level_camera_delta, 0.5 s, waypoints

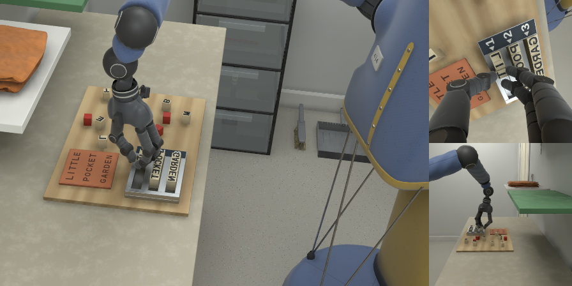R -91 1084 1344, 17 99 -1, 86 -15 -49, 11, tips 0 -18 176, 15 19 179, -15 12 176. Base. Camera 1148, 5 61 79, 100 -9 0

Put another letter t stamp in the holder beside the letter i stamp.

R502501501500500503489t500505498i500490497m500500500 B500500500
